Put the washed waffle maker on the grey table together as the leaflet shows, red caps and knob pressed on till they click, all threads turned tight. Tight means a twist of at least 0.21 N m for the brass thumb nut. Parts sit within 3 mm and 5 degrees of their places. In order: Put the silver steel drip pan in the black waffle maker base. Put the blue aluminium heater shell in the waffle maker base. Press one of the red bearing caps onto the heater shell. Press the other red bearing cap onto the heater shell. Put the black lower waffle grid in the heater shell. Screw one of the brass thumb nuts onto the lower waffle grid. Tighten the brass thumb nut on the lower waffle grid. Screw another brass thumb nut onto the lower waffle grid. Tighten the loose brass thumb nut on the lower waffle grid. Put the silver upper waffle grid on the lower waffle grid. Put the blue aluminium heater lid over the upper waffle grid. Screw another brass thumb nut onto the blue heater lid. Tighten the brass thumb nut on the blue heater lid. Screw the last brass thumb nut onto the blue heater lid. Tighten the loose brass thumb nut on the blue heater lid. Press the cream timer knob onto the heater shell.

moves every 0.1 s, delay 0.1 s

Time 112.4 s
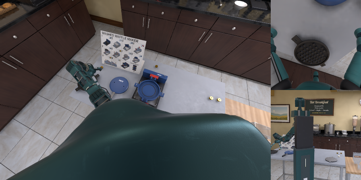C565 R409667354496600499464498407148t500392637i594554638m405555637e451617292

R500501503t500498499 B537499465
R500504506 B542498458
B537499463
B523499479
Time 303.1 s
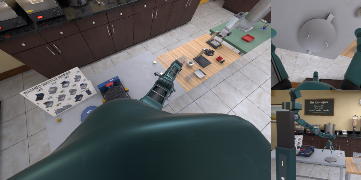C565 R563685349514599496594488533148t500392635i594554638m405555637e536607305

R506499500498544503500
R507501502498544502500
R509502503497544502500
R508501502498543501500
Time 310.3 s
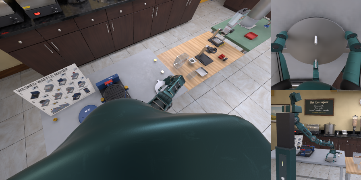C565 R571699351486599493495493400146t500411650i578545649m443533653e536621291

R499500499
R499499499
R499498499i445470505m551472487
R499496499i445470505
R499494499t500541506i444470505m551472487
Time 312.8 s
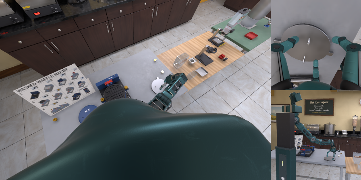C565 R571692351485599493496492400103t500439653i552530652m450529652e535623289

hold
hold
R500493500
R500485500
R500483500
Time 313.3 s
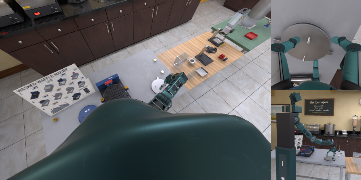C565 R571691351484598492496491400101t500441653i551530652m450529652e535623289

R499485500
R499491500
hold
hold
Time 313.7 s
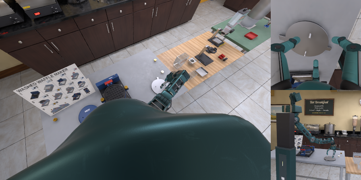C565 R571685351485599492496492400101t500441653i551530652m450529652e534623289

hold
hold
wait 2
R498500501501497499500t500493500i505503501m494504500
R496501501501494498500t500488500i510506501m489506500
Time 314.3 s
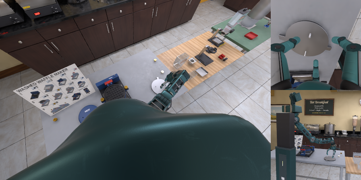C565 R571685351485599492496492400101t500441653i551530652m450529653e534623289

R493501502501491498500t500483500i514508500m485509500
R491501503502488497500t500483500i516509500m484509500
R489501504502484497500t500483498i516509498m484509498
R487501505503482496500t500486495i516509494m485509494
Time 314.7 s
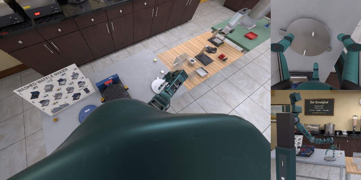C565 R568686352490599493511494401140t500421653i568539653m432539653e533625288

R487501505503482496500t500485492i515509491m485509491
R488502504503483497500t500483488i516509488m484509488
R490501504503485498500t500482488i516509489m484509489
R492501503503487498500t500485490
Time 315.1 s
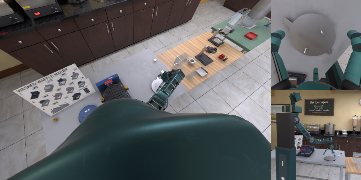C565 R563686354497600495536497407148t500402643i586550643m414550643e530626288

R494501502502491498500t500493495
R495502501501494499500
R497501500501497500500
hold
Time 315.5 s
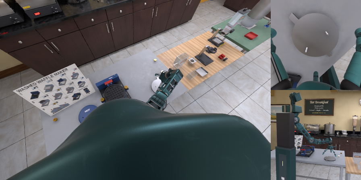C565 R560687355499600498547499412148t500392636i595555638m406554638e529627288

R500500500
hold
hold
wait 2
R500508500
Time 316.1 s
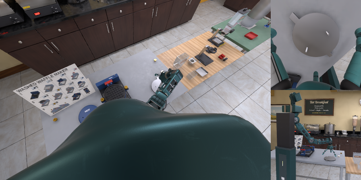C565 R560687355499600498547499412148t500392636i595555638m406554638e528627288

R501516500
R501523500
R501525500
R500522500500500500500
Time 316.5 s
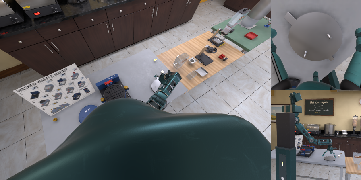C565 R560694355499600498547499412148t500392636i595555638m406554638e529626288

R500517501
R500513501
R500510500
R500505500
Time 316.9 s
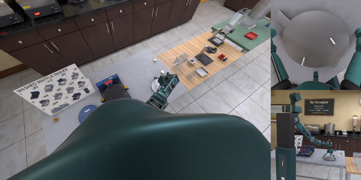C565 R560701355499600498547499412148t500392636i595555638m406554638e530625290

hold
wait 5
Rt500507506i494497503m505497503
Rt500513510i490494507m510494507
Rt500513510i490494507m511494508
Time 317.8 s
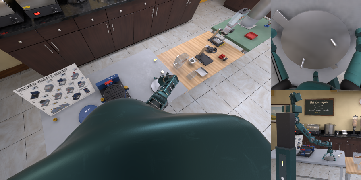C565 R560702355499600498547499412148t500393637i594554638m406554638e531624291

Rt500512508i491495506m510494507
Rt500498498i491495506m509495506
Ri498499501m505497504
Rt500504501i494497503m504497502
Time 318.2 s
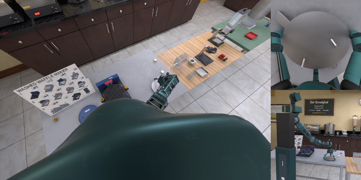C565 R561702355499600499547499412148t500403645i584549645m418547646e531624291

Rt500515507i482490508m517490507
Rt500523510i470483511m529483509
Rt500525509i466480511m533481509
Rm533481509
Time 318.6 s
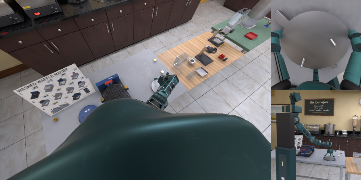C565 R561702355499600498547499412148t500403644i583548646m420546647e531624291

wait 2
R499501499m533481509
R499500500
R499498500
R499497500
